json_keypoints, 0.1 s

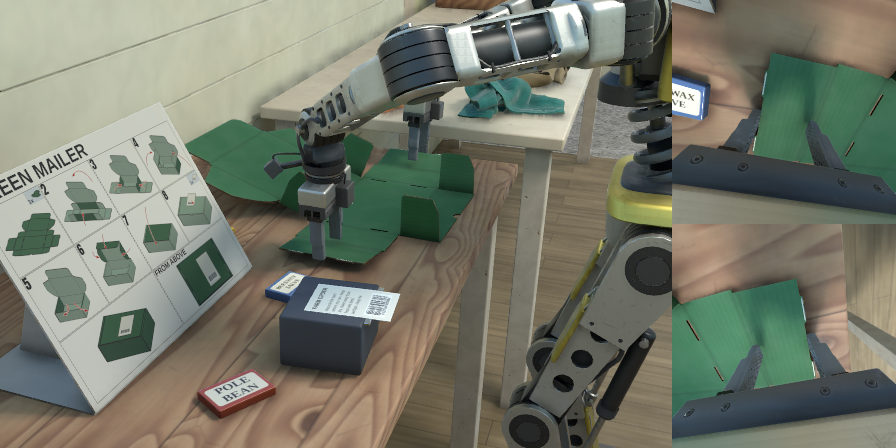R 458 -259 30, 1 10 -99, -1 -99 -10, 62. L 459 249 30, 0 -10 -100, 0 -100 10, 62. Base. Camera -26 1405 612, 35 -85 -40, -93 -38 0
{"right": {"points": [456.8, -270.5, 149.7, 458.6, -218.0, 34.4, 457.7, -299.1, 26.3]}, "left": {"points": [458.9, 260.9, 149.2, 459.1, 208.3, 33.8, 459.2, 289.8, 25.7]}, "base": [0.0, 0.0, 0.000]}

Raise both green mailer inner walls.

{"right": {"points": [456.8, -260.0, 167.8, 458.4, -206.0, 53.5, 457.9, -285.1, 43.9]}, "left": {"points": [458.7, 251.5, 167.6, 458.8, 197.4, 53.2, 459.2, 276.9, 43.7]}}
